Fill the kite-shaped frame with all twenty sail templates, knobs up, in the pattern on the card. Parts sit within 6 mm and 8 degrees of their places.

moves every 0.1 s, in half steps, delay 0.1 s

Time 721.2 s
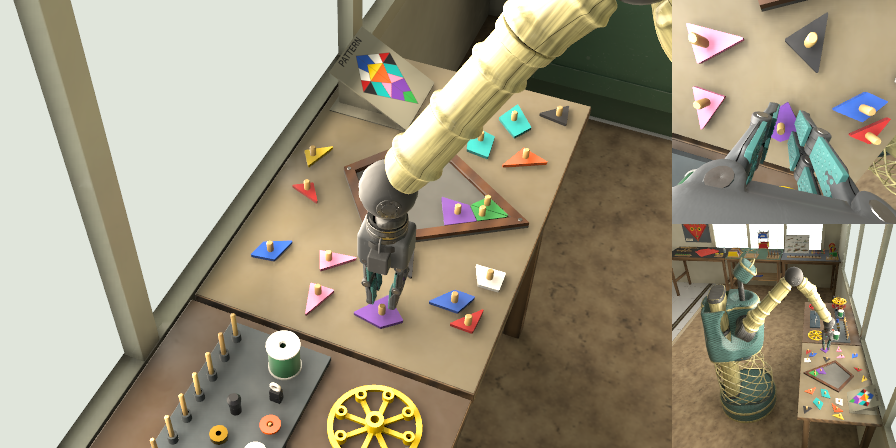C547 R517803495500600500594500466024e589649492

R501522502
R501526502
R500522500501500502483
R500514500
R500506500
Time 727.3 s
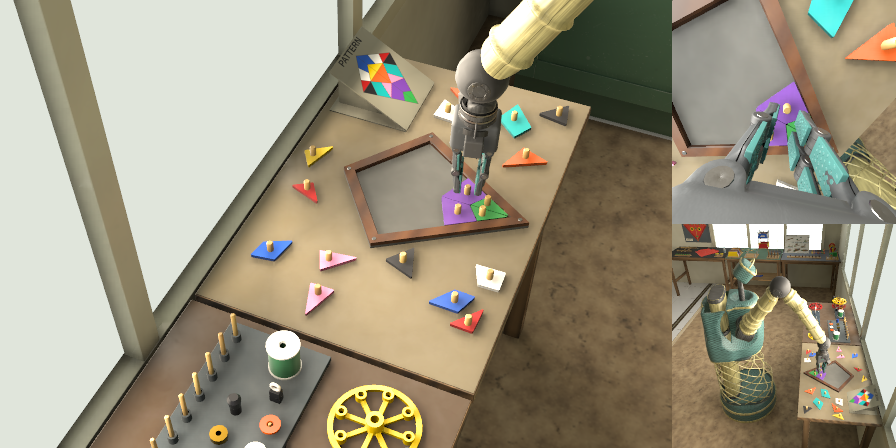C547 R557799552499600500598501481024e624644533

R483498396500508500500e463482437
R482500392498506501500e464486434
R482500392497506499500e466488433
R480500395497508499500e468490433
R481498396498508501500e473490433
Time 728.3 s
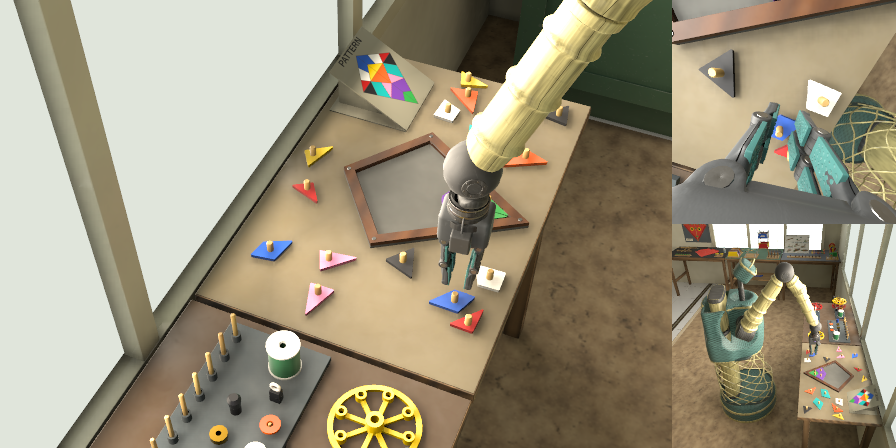C547 R548802502500600500595500469024e606638498

Re494504502
R499502498500502500500
hold
hold
hold
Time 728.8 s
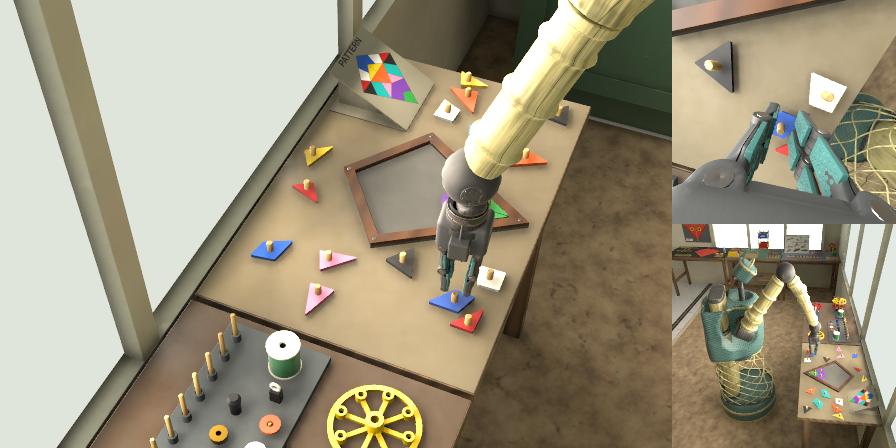C547 R548803501499600500595501468024e604639496

hold
R500500500
hold
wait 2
R501512502
R501524502
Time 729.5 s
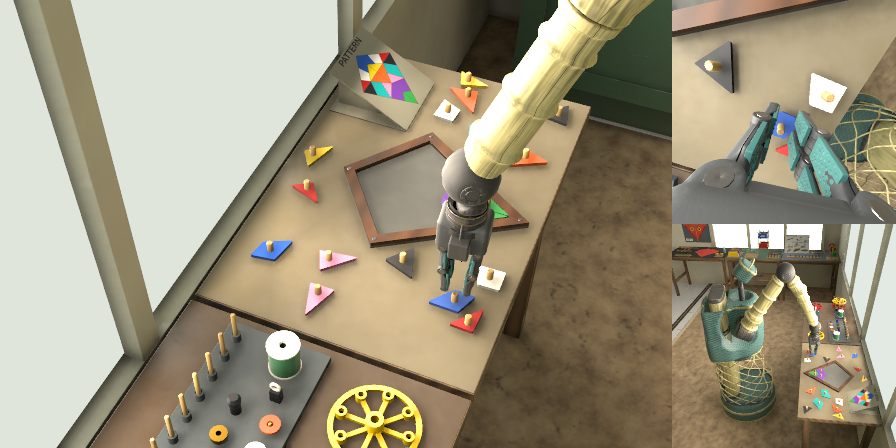C547 R548803501499600500595501468024e604639496

R501528502
R500522500500500500483
R502514499
R500506500
hold
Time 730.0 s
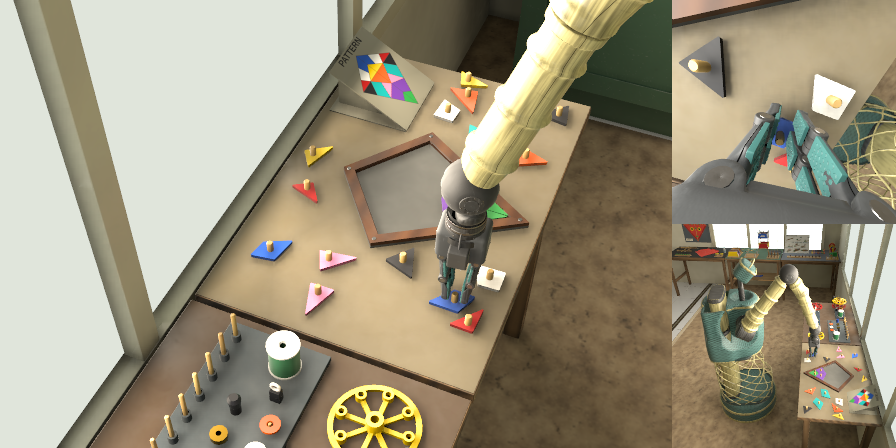C547 R548809501500600500595500468011e598642497

hold
R500502500500498500496
hold
R500502500500500500500
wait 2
R500488500e513494506
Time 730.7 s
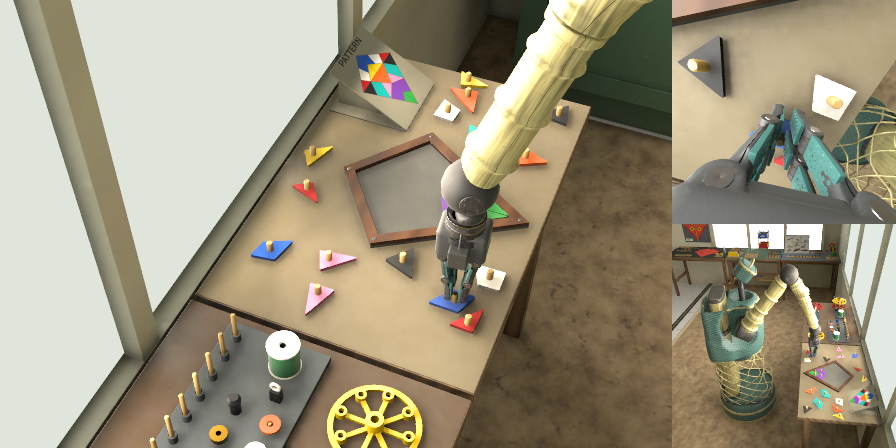C547 R548809501500600500595500469011e598642497

R500474500
R498460505500502500500
R494454515500506500500
R482454540500516500500
R472462565500526500500
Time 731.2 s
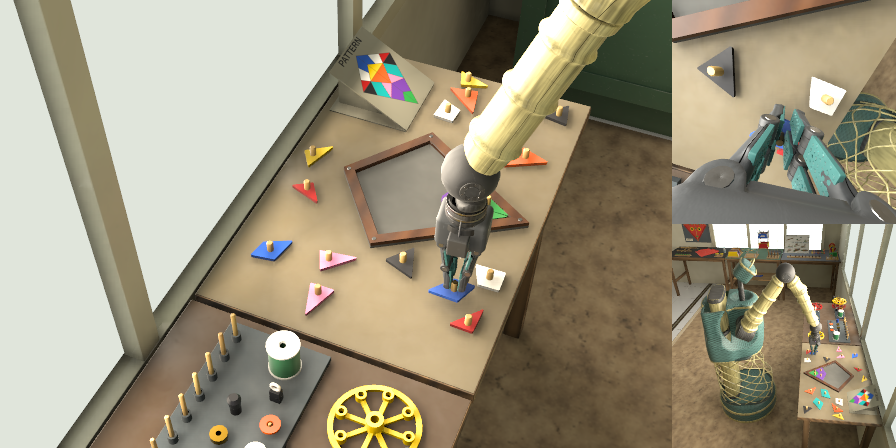C547 R547801503499600500594501467011e605638498

R459478588500534500500
R454494605500542500500e481522538
R450500613502544499500e474528541
R451502614502544499500
R448500613502546499500
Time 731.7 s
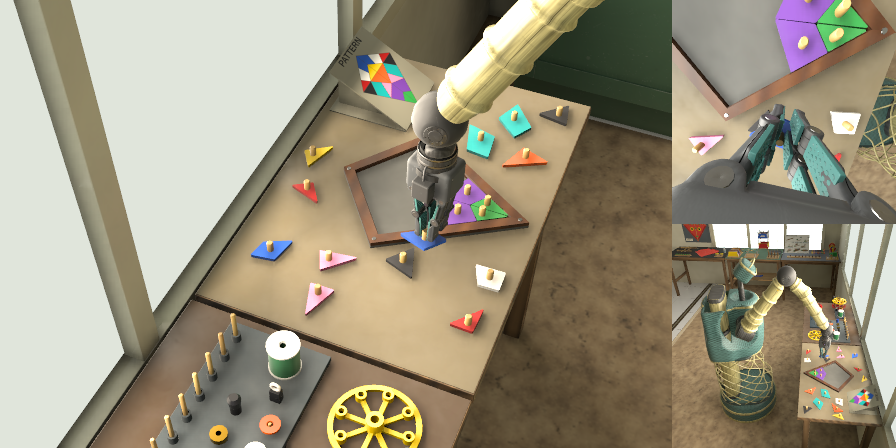C547 R537796527500600499578500438011e605641508

R448500611503546501500
R449502609503544501500
R452502601501540502500e466540531
R460508581501532502500e470538529
R472514560503524501500e473534520
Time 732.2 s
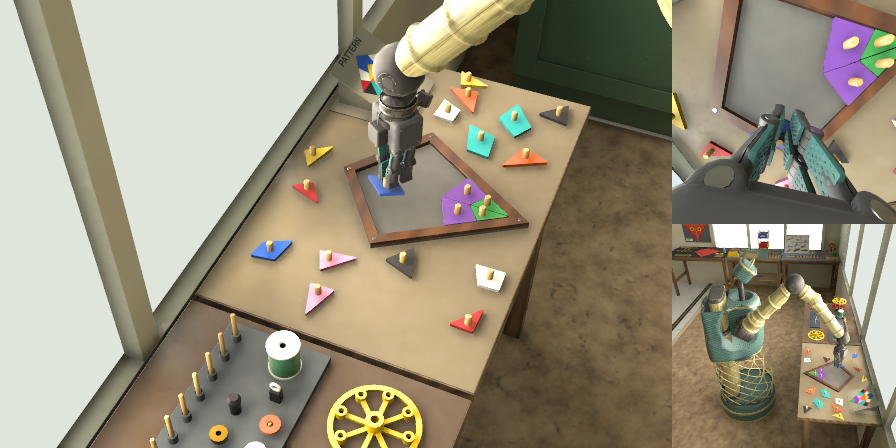C547 R523796557500600499546499411011e595652516

R483516536502516499500e479524512
R493512515502508499500
R497506503
R499502498
hold
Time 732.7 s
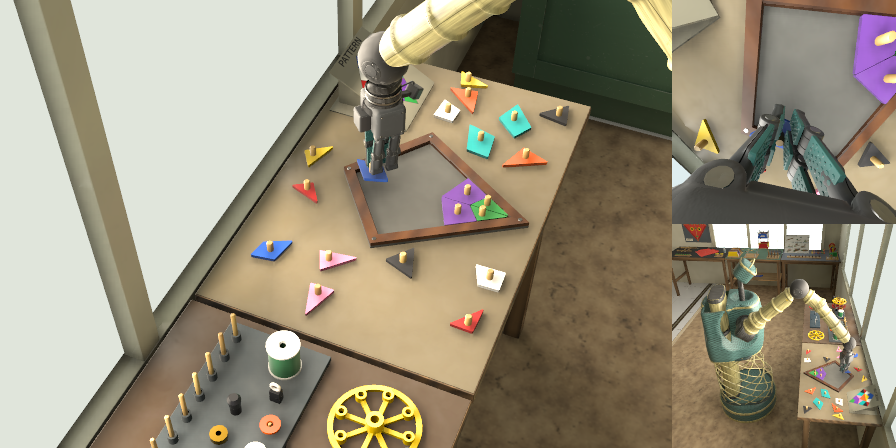C547 R519800567500600500534500406011e590657519

hold
hold
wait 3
R502514499
R502528499501500502500
R502532499
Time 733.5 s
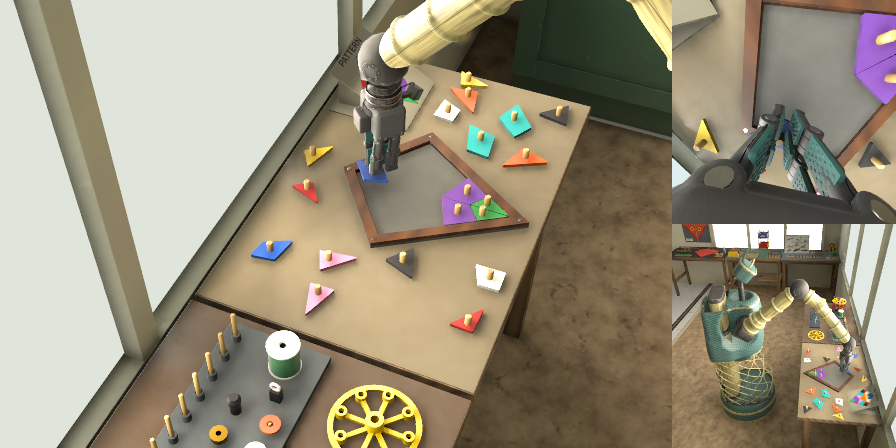C547 R519801567500600500534500406011e590658520

R500526500
R499516498
R497508499
R497504499
R499502498500500500510
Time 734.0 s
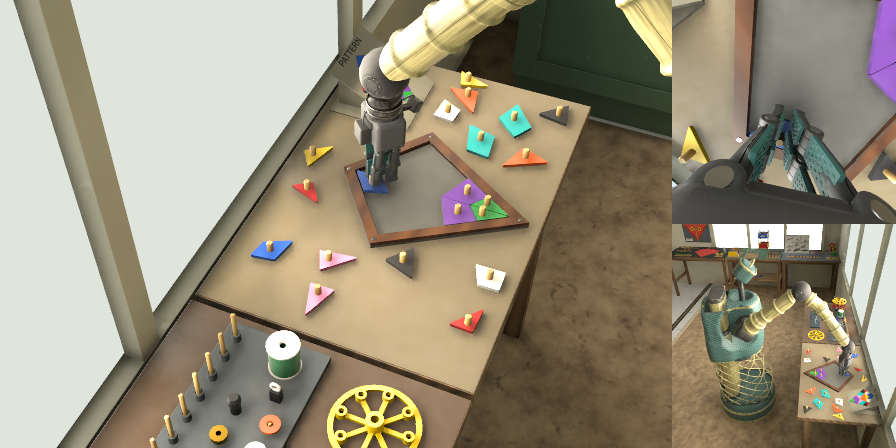C547 R519807567499600500534500406011e587661521

R500500500500500500507
hold
hold
hold
hold
R501482497
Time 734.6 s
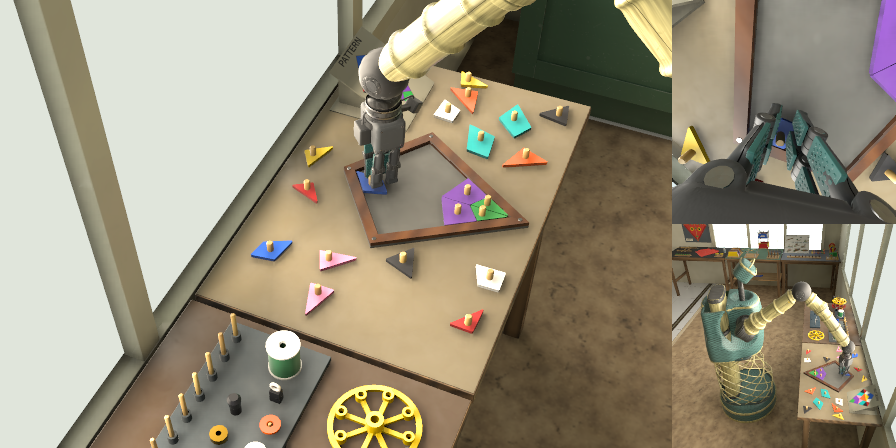C547 R519807567499600500534500406018e587661521

R499468498
R496462495
R487466487500500500506
R467482471e490498478
R443494452500502500500e471512470
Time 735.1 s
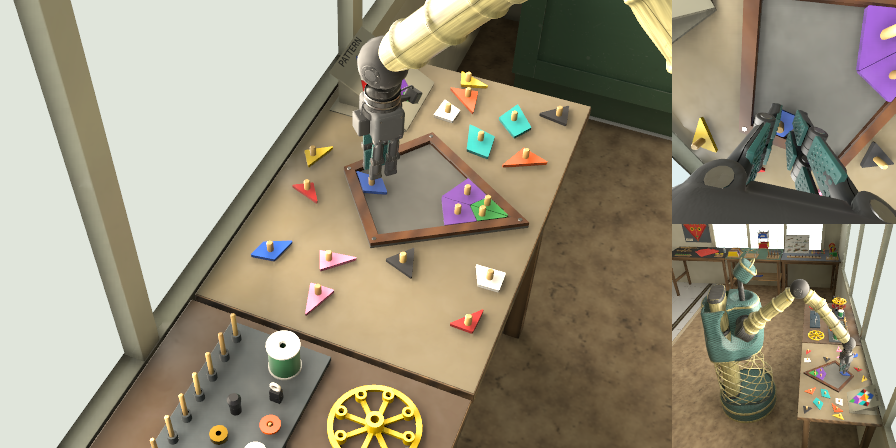C547 R518800565499600500534501406020e589658518

R422500434500504500500e455520454
R407500422500504500500e447526444
R402498418e444532443
R402500418500502500500e449534444
R407500420500504500500e452536447
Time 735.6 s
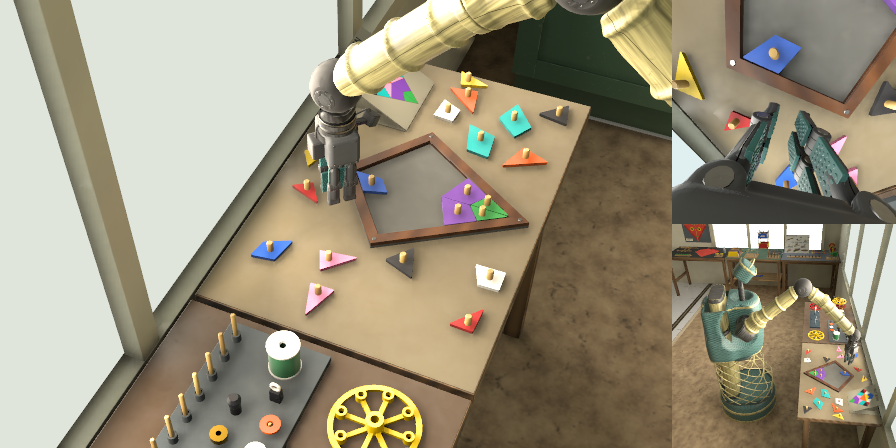C547 R496799548499600500532500405024e577663506

R413500426500504500500
R428506438
R446516455499502503500
R468516475
R486512490
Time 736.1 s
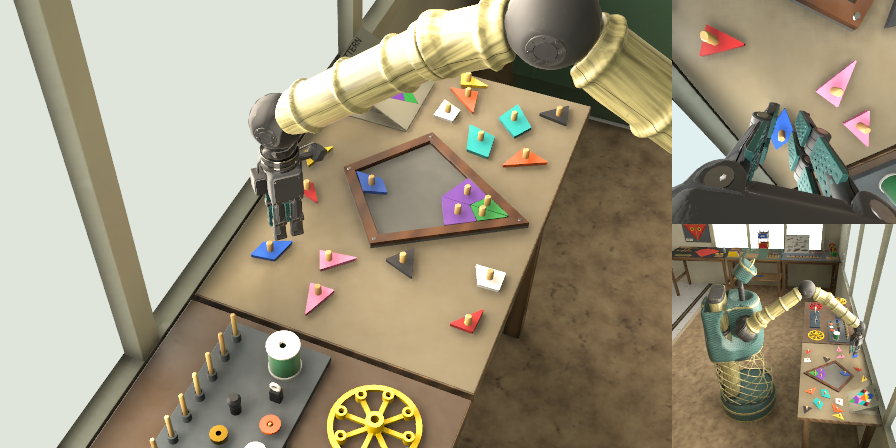C547 R475801530500600500530500404024e566673493

R496506495
R499502498500500500500
hold
hold
R502500499
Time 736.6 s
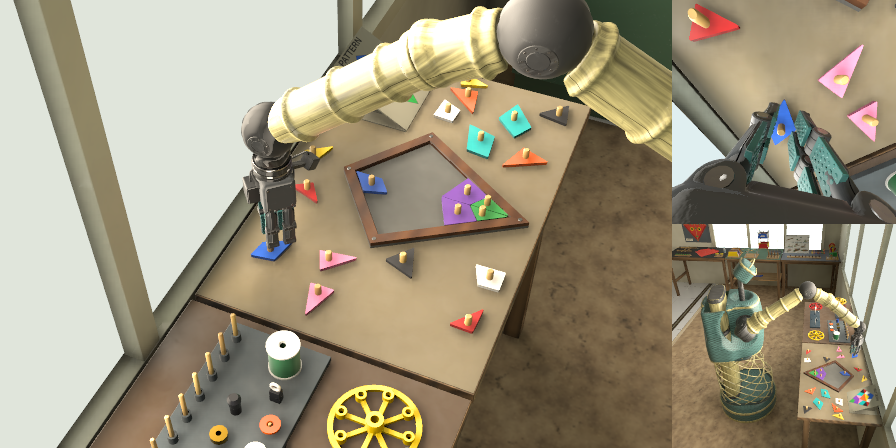C547 R473803528499600500529500404024e564675493

hold
hold
hold
R499510498500502500500
R501522497
R501526497502502499500
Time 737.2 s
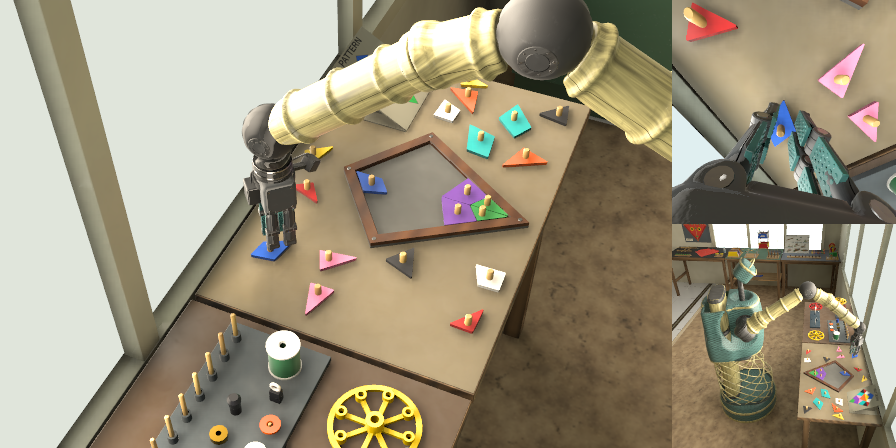C547 R473805528499600500528500404024e564676493

R500522500503502501483
R500512500501500502500
R502506499
hold
hold
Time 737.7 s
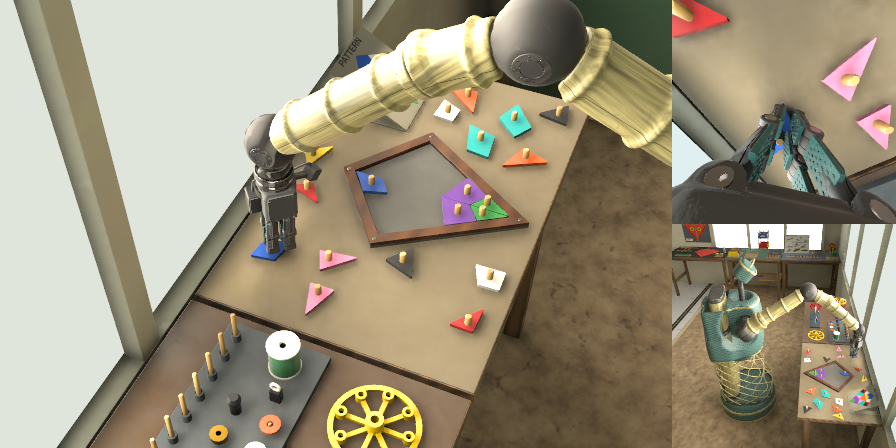C547 R473809528499600500528501404011e562678492

R500502500500500500496
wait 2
R500488500
R500474500
R503460503500496500500
R507454508499490498500e521474512
R517456519499474498500e528470531
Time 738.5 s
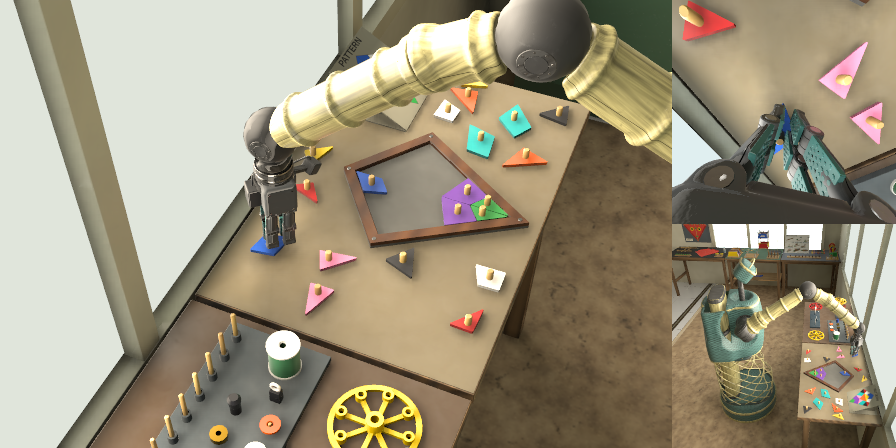C547 R473804528499600500529501404011e564675492

R526464531500456500500e535468545
R534478543500442500500e537474563
R539492552499432498500
R542500553499426498500
R542500553500424500500
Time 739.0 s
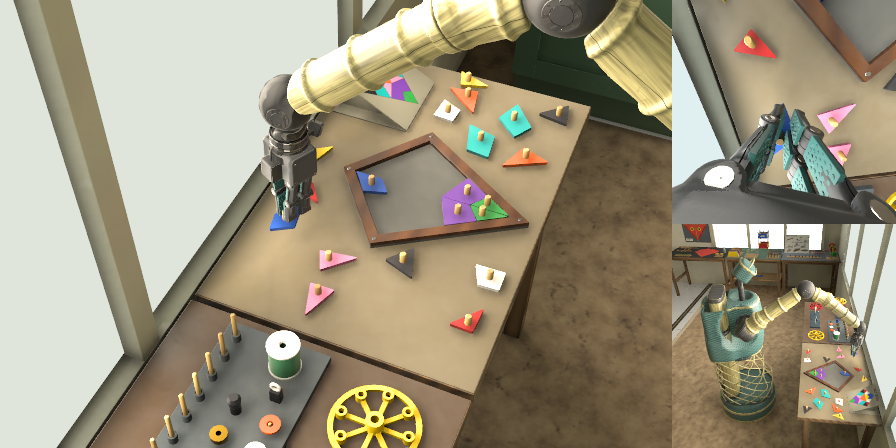C547 R481796538499600500567501426011e573668506

R541498551500424500500
R540498549500424500500e548500583
R538500548500424500500e550504582
R538500548500424500500e548506578
R539498546502424499500e549506574
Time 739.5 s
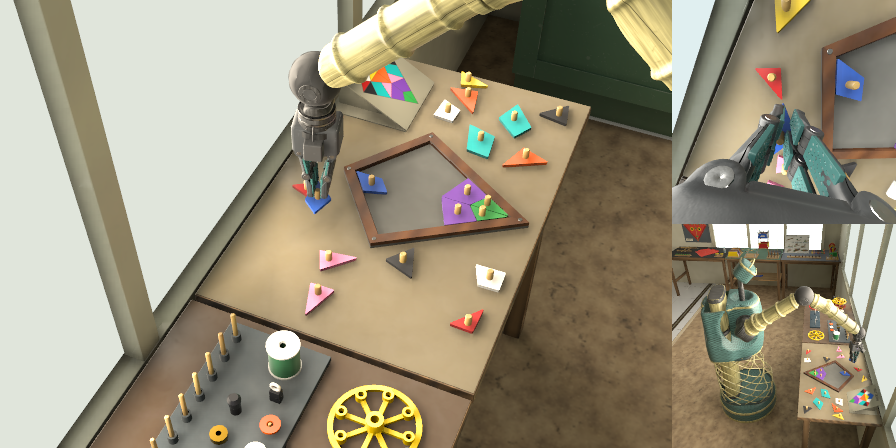C547 R492796552499600500599501489011e586667528

R540498541502424499500
R540500541499424498500
R540498541499424498500
R542500541500424500500
R542498536500424500500e559518566
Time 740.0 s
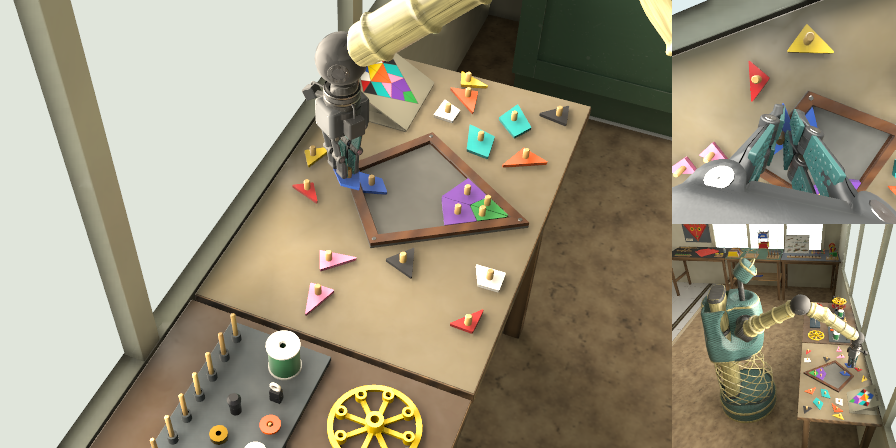C547 R503796564500600500581500558011e600670547

R542500534500428500500e560522564
R539500533500432500500e556522557
R533508527500444500500
R524512519500458500500
R516516509502474499500
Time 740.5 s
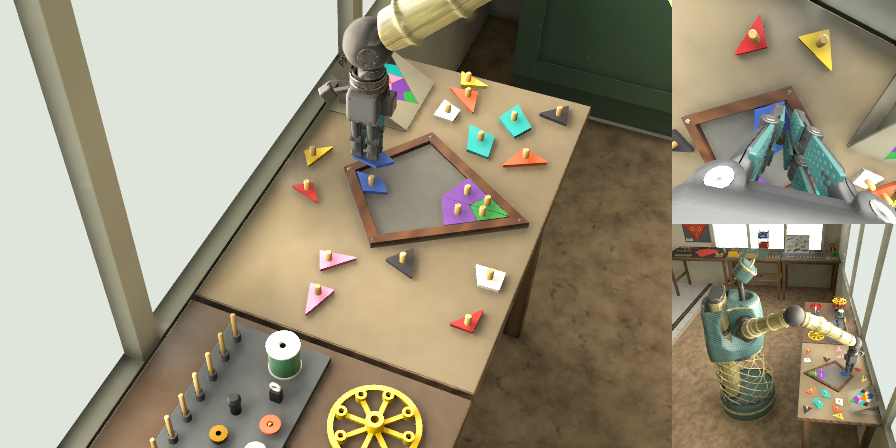C547 R513797574499600500530501595011e615675563

R508512504502488499500
R502506499500496500500
R502502499
R502500499
hold
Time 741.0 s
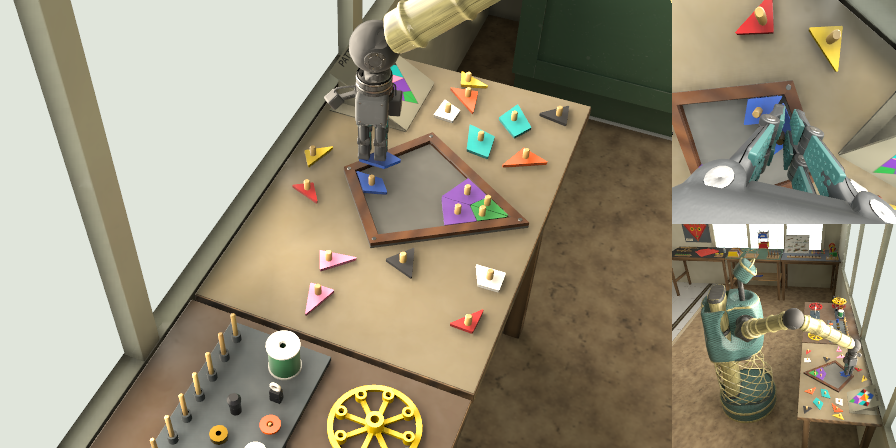C547 R516800575500600500517500599011e617677565

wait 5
R499498498
hold
hold
hold
R501514497
R501528497
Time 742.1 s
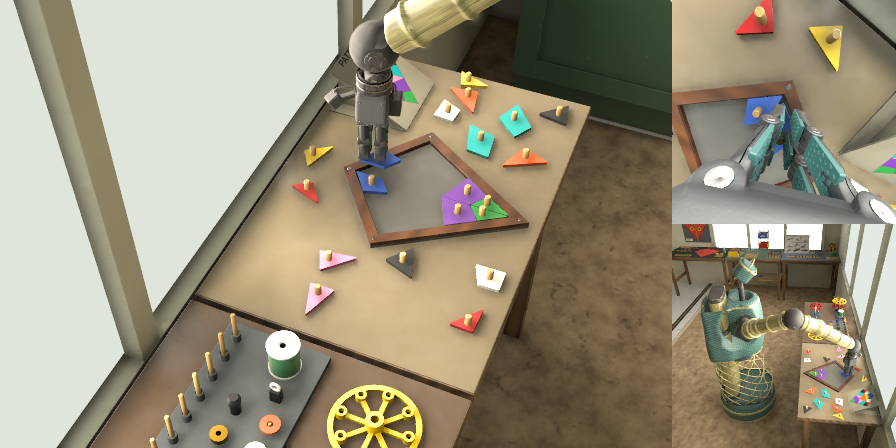C547 R516800575499600500517500598011e617677565

R499530498
R499522498
R497514499
R493508498
R494504500
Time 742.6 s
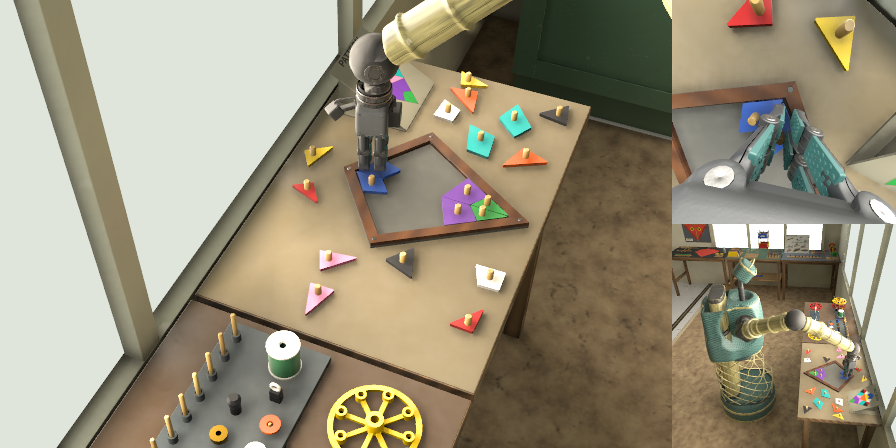C547 R515806575500600500517500598011e614680565

R497502499500500500510
R501498497500500500507
hold
hold
R500500500
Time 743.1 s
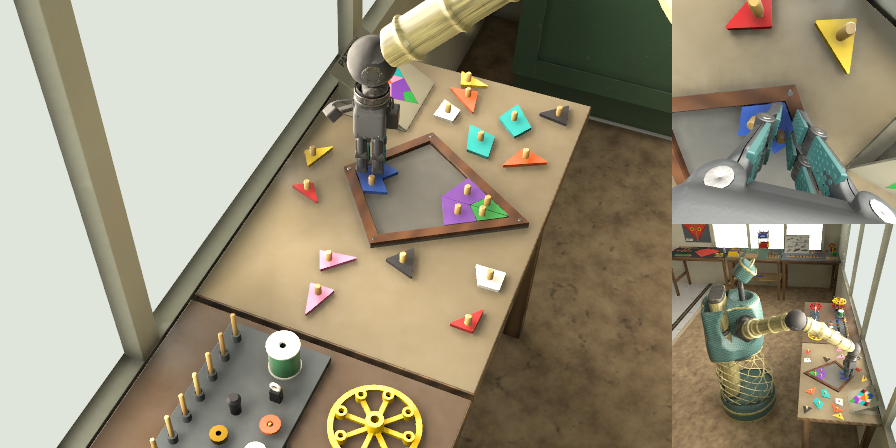C547 R515807575500600500517500598018e613680565

hold
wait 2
R500482500e509496501
R500468500e515490501
R505462502500502500500e517486500
R512468511500504500506e520486502
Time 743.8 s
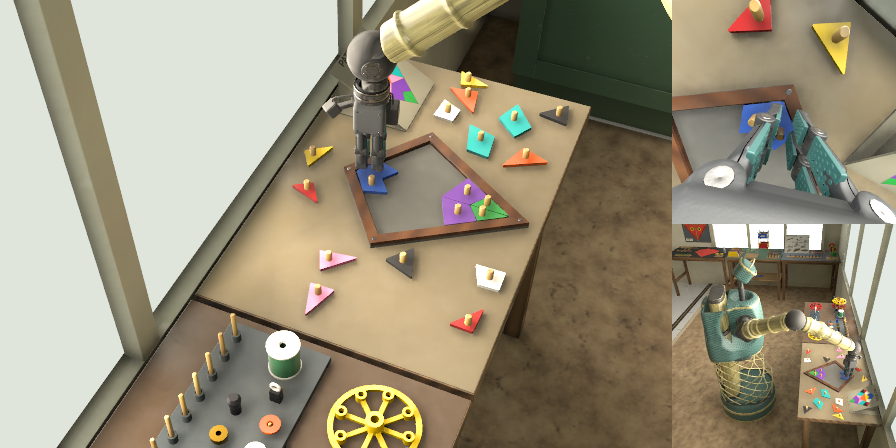C547 R515804575500600500517500598018e615679565

R526482531500510500500e529492511
R544494555500518500500e541498520
R562500574500522500500e552500527
R572500587500526500500e561502530
R576498592500528500500e563504529
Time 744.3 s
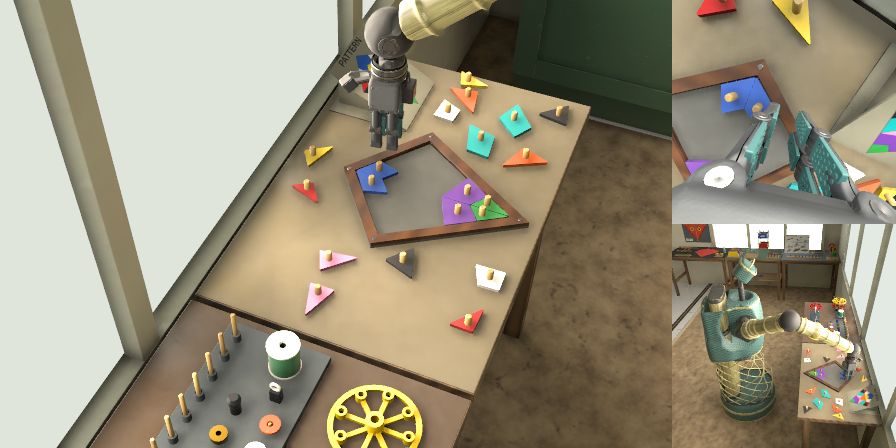C547 R524799586499600500530501596024e625677569

R577500594501530497500e562506525
R576500590501528497500
R571500583502526499500
R557504567502522499500
R543512551502518499500e526512514
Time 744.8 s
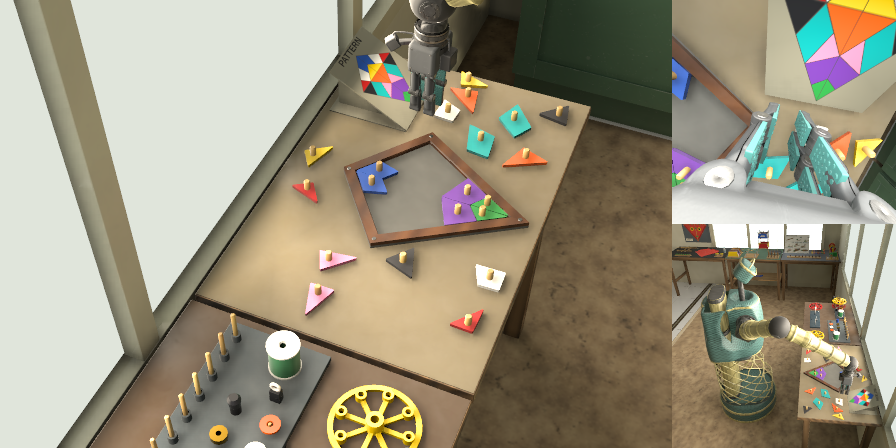C547 R545800611499600500553501585024e641679576

R523514530e515512512
R512512515500504500500e502508506
R503506503e496502501
Re497500499
hold
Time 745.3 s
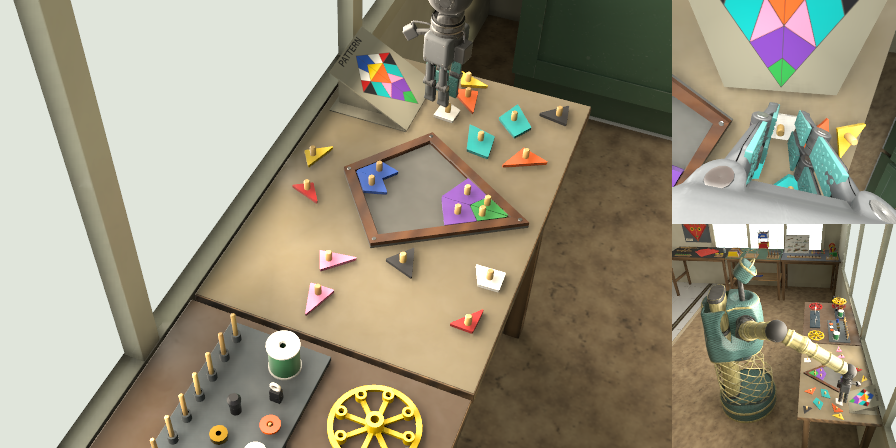C547 R551803619499600499561501579024e645681579

hold
hold
hold
hold
hold
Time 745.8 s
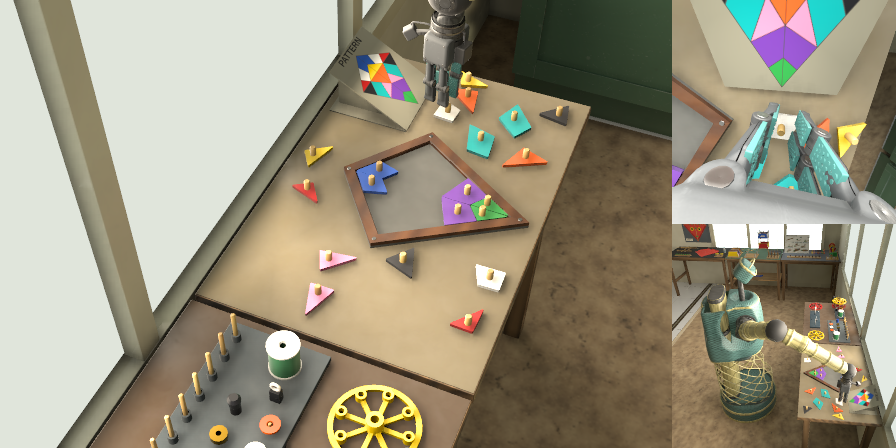C547 R551803619499600500561501579024e645681578

hold
hold
R502510499499500498500
R502522499
R499524498
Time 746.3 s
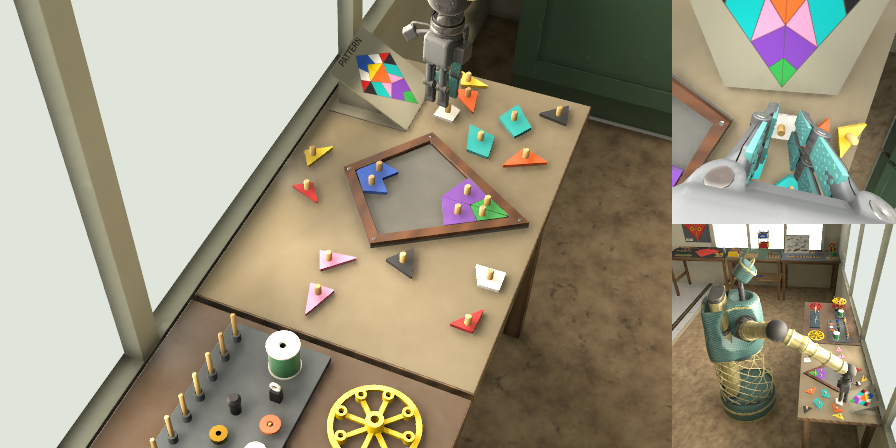C547 R552804619500600500561501579024e644681579

R499520498500500500483
R501512497
hold
hold
hold
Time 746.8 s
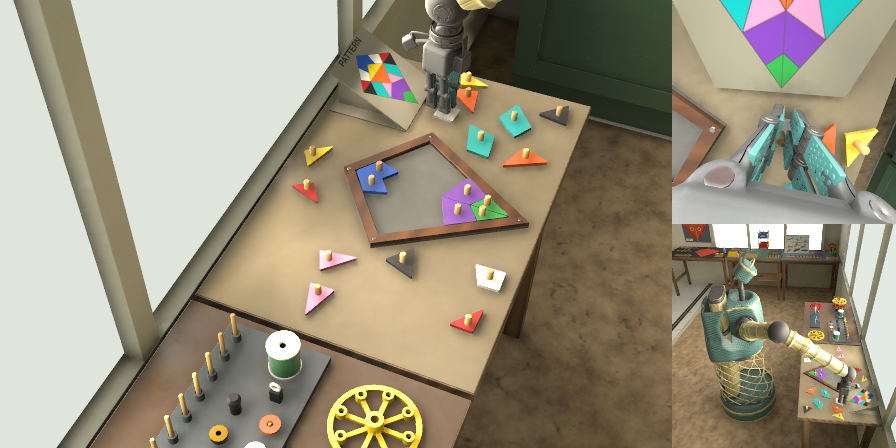C547 R552809619500600499561500579011e643683579

R500498500500500500496
hold
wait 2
R499486498
R499470496e509490497
R497458492e513484494
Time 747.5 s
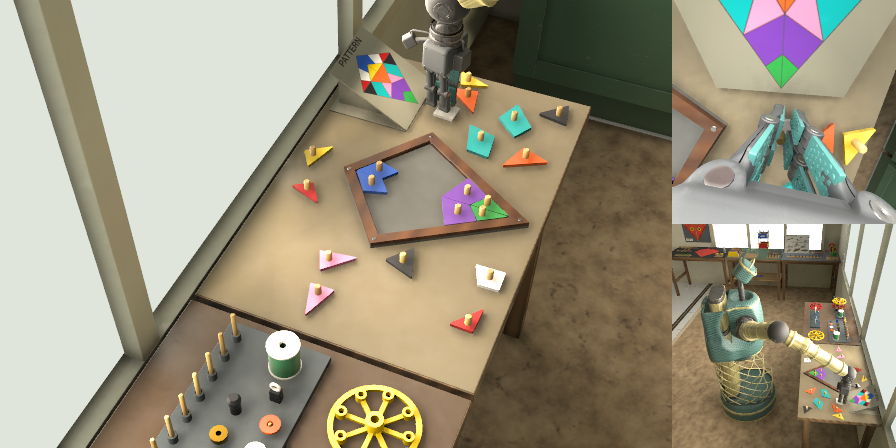C547 R551807619500600499561501579011e643683579

R492454484502496499500e509480490
R475456460502486499500
R462464433500478500500
R449478408500472500500
R439490392500466500500e459486478
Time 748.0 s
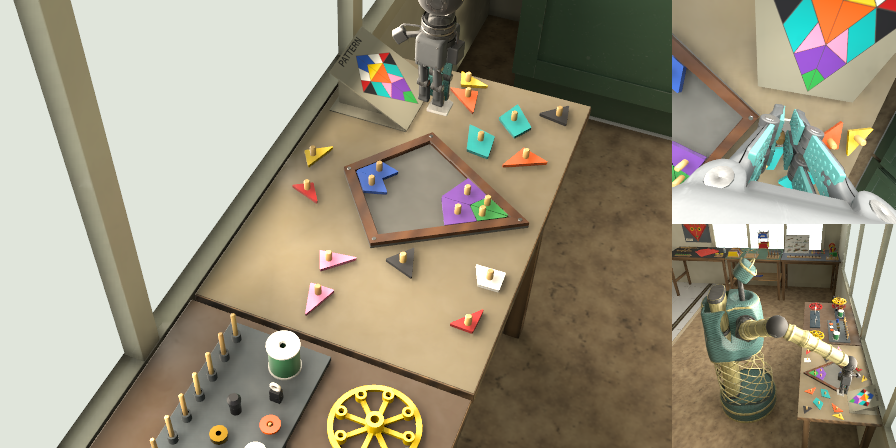C547 R545796608500600500551500586011e643677575

R435498387500464500500e453492480
R435500387498464501500e450492477
R435500385498462501500e447492474
R436498382498462501500e444496473
R438498388499464503500e446496472
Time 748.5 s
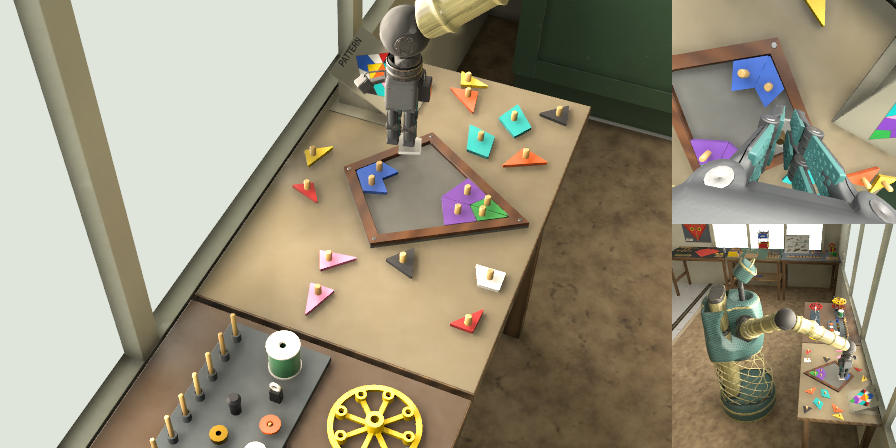C547 R527796578501600501518499598011e629673568

R443500397499468503500e446498472
R453506415498474501500e452504477
R465514436498480501500
R479516463498486501500
R492512482
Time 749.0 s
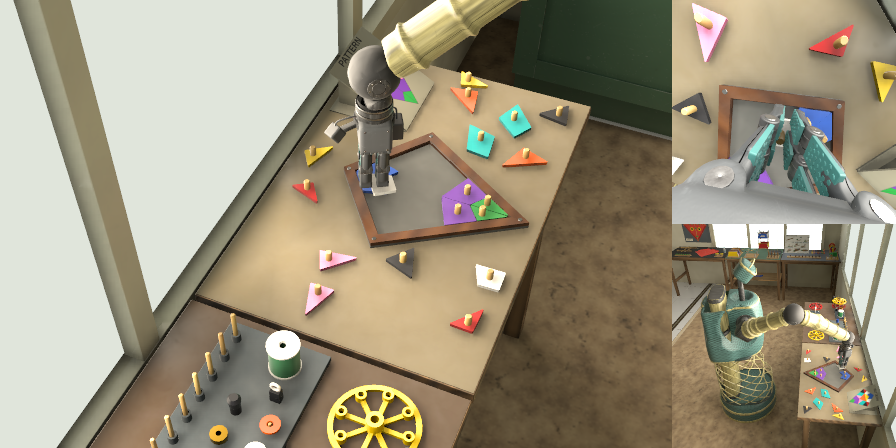C547 R514798554500600500493500600011e615673561

R497506492
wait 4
R500500500
hold
hold
hold
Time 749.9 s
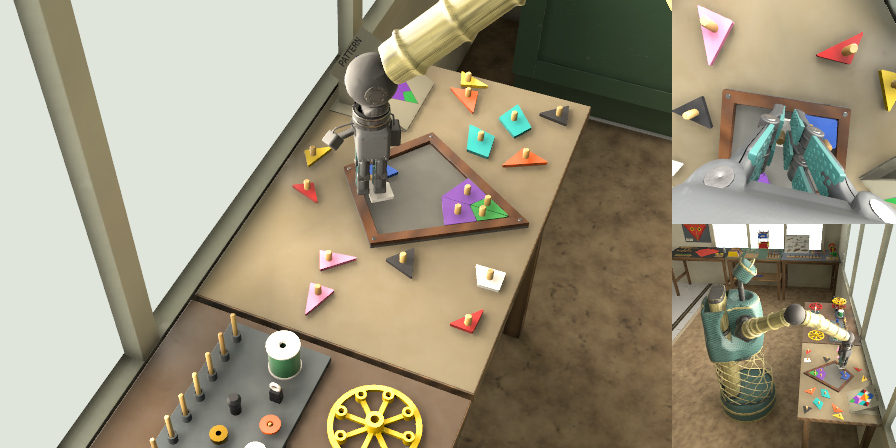C547 R514800553500600500492500600011e613674560

R502514499501498502500
R502530499
R502532499
R500524500
R499514503
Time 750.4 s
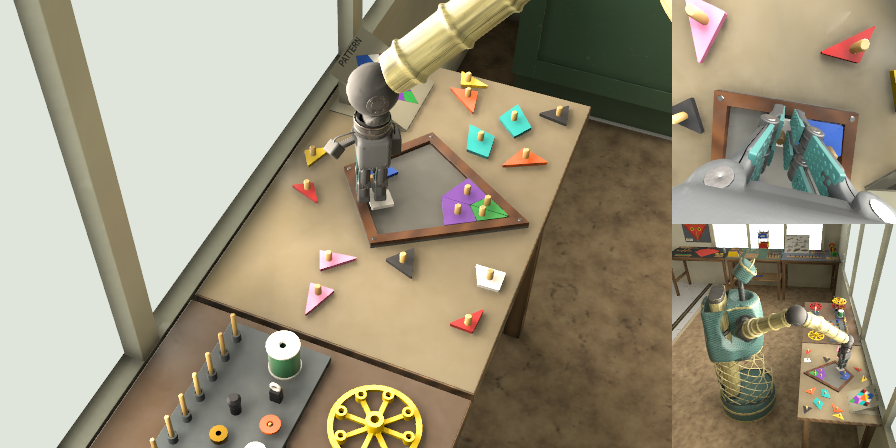C547 R514805553499600500491500600011e611676561

R497510503
hold
R498502501500500500510
R500500500500500500507
hold
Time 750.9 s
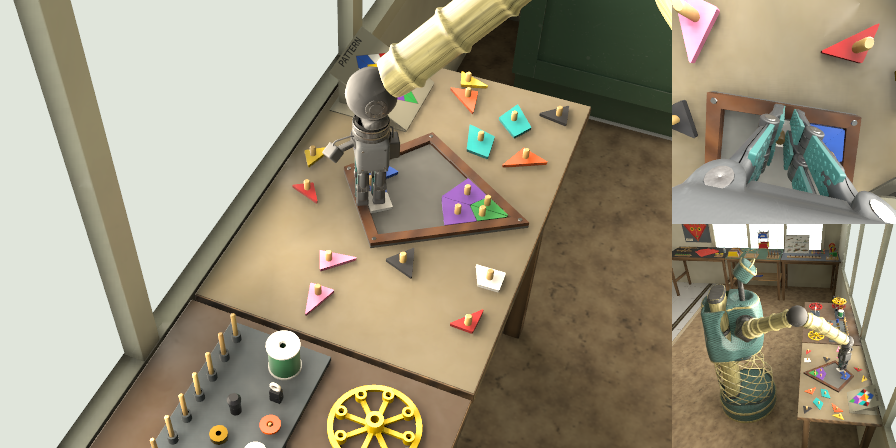C547 R513807554499600500491500600016e609677561

hold
hold
hold
R499482498e510496503
R501466497e516490503
R504460494
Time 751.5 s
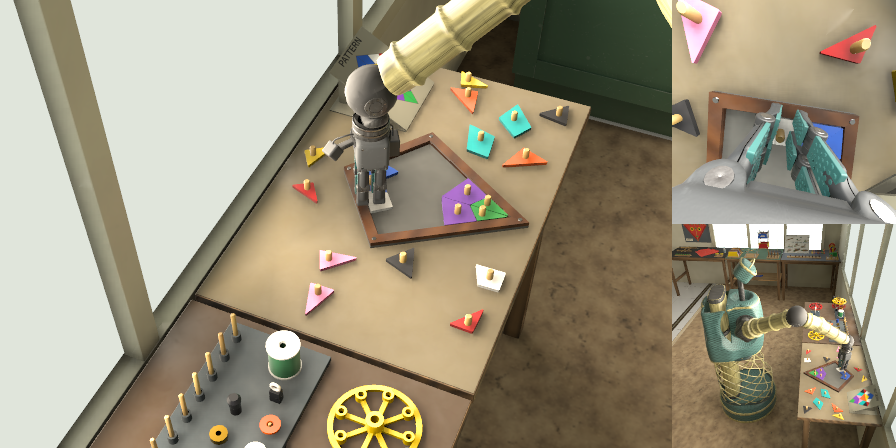C547 R513805554500600500491500600018e610677561

R506466485500502500506
R515480465500504500500
R528494441499506498500
R538498421499508498500e502464470
R544498408500510500500e502458463
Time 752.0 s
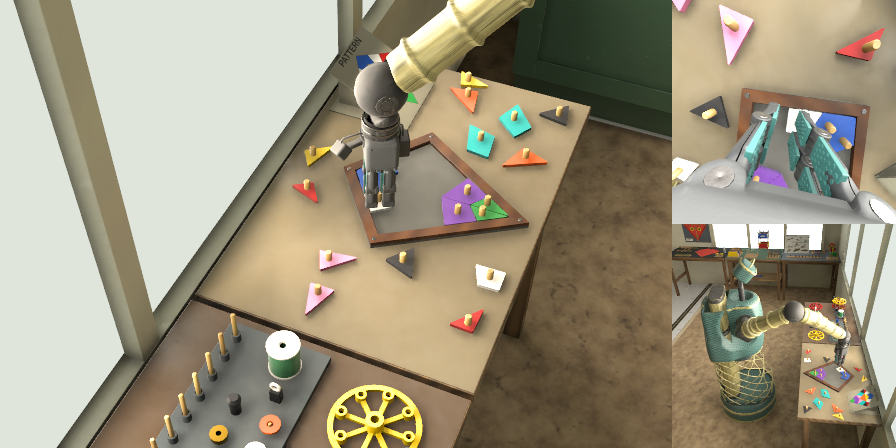C547 R518799545500600500494500600024e613670558

R550500400500512500500e499456456
R552498399500512500500e498456450
R550498400499510498500e494458447
R548498401499510498500e491458444
R548500399499512498500e490460440
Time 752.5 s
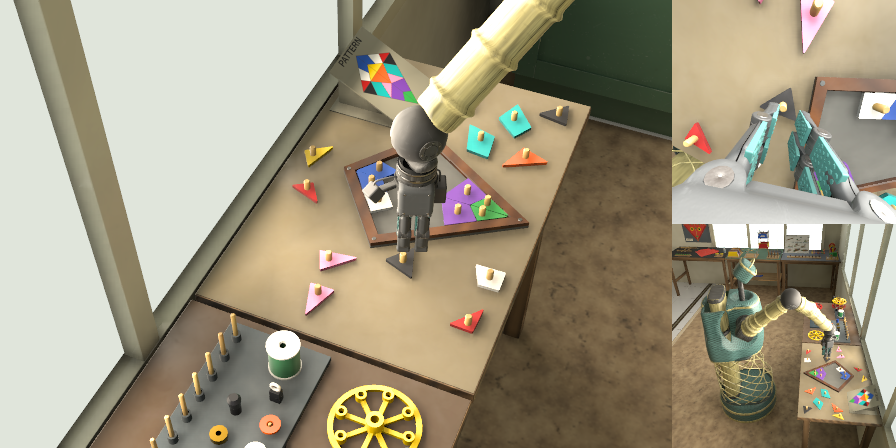C547 R531799518500600500505500600024e613658545

R549500398498512501500
R547498403498510501500
R545498410499510498500
R538508426499508498500
R525516445497506499500
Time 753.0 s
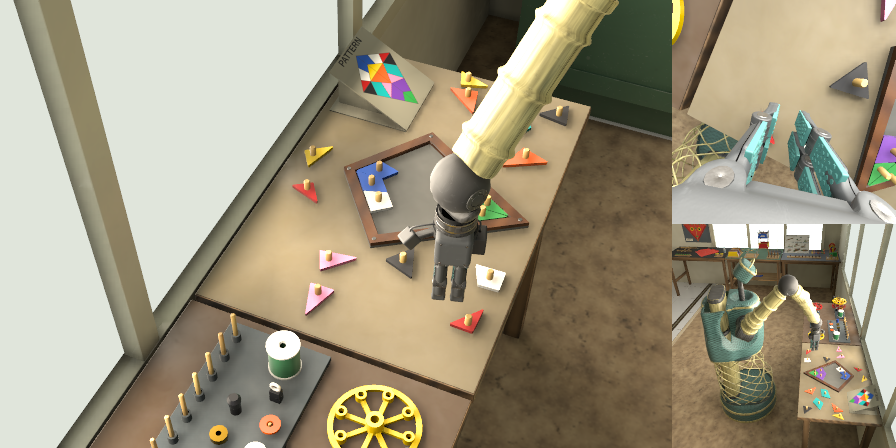C547 R544800492500600501515499599024e609647525

R514516468e483500482
R507512485e490504495
R502506495e496504499
Re499502503
R500500500
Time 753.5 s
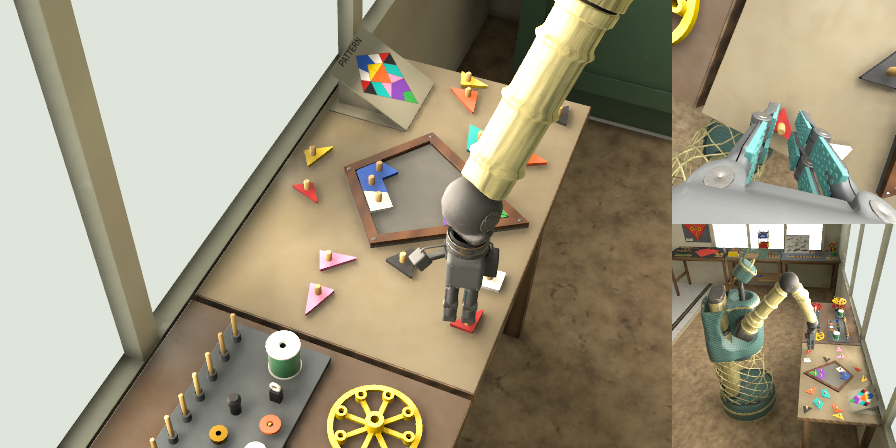C547 R547803486500600500517500599024e606645518

hold
hold
hold
R500512500
R498526501503502501500
R498530501e474510486
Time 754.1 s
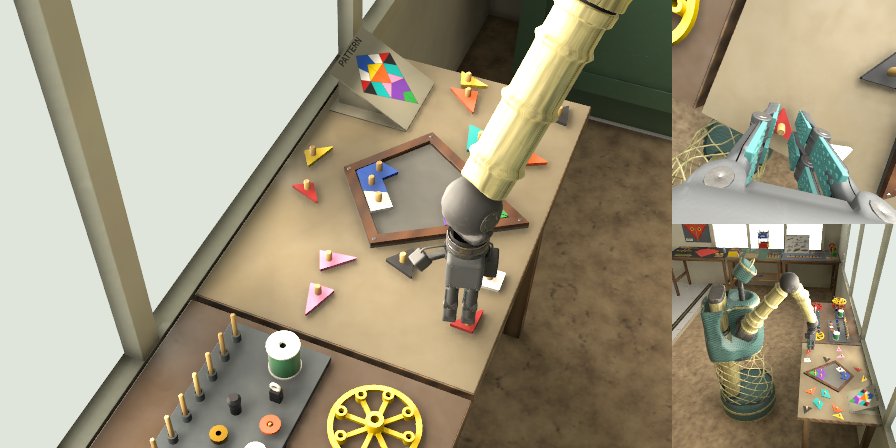C547 R547804486500600499517501599024e605646518

R499524498500500500483e480512496
R502514499e489506498
R500506500e494502496
Re497500499
hold
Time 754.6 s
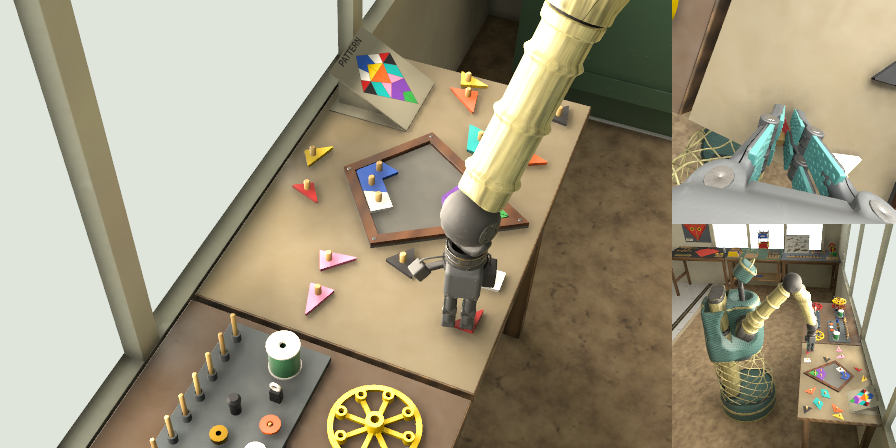C547 R547809486500600500518500598011e600648515

hold
R500500500500500500496
hold
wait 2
R500488500
R500472500
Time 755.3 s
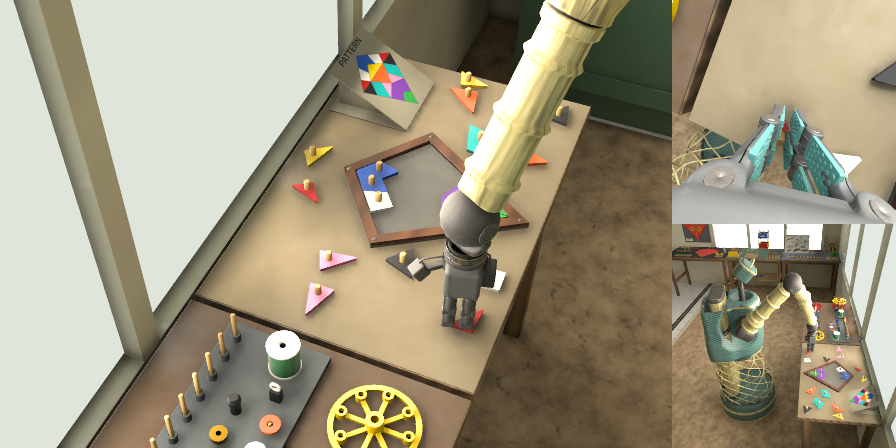C547 R547809486500600500518500598011e600648516

R502460499
R502456499
R499456503500504500500e538486519
R495458510500510500500e536488517
R488474525500526500500e522492507
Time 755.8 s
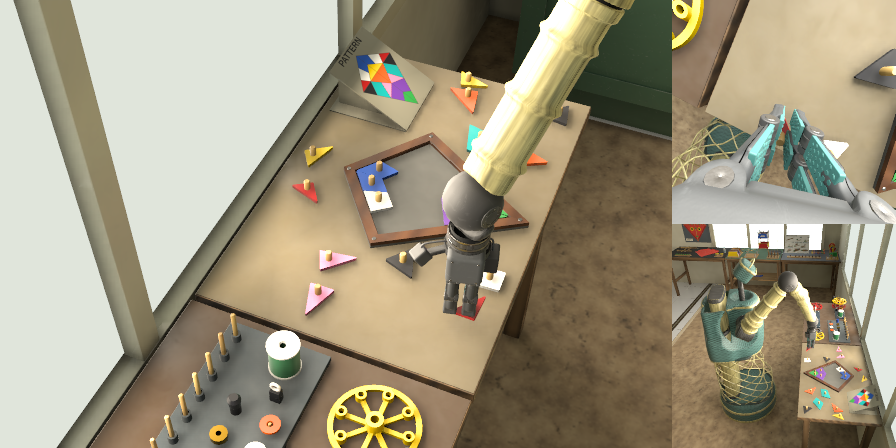C547 R547799486500600500519500598011e609644519

R481492543500544500500e505496496
R473500558502560499500e497498491
R471500569502572499500e493498486
R472500573500576500500
R472500573500578500500
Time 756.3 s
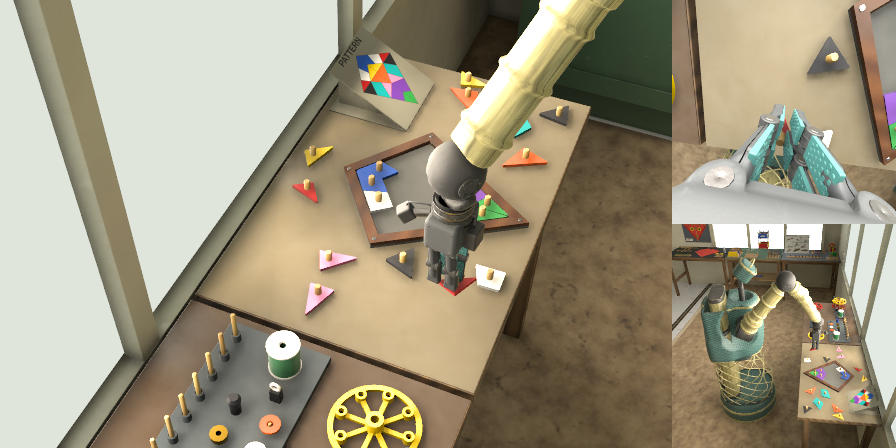C547 R541796499500600500560500580011e611643519

R472500571502578499500
R473500569502576499500e481502477
R474498566502576499500e481504481
R475498568502576499500e478504480
R476500565503578501500e473506478
